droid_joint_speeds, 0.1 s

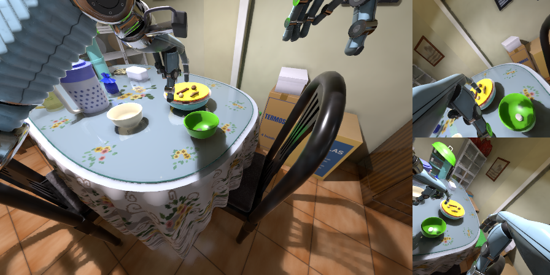R joints 102 93 -11 119 -87 110 -128, 502 -249 305, 0 0 -100, 100 0 0, 108, tips 16 23 126, 25 155 127, 7 155 127, -11 156 122, -28 156 103. L joints 104 48 -35 109 59 -97 49, 645 -10 184, 0 0 -100, -93 37 0, 73, tips 16 -23 127, 16 -155 127, 7 -69 82, -9 -63 71, -21 -61 63. Torso joints 108. Camera 256 -15 335, 73 -13 -67, -18 -98 0

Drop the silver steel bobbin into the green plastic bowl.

done
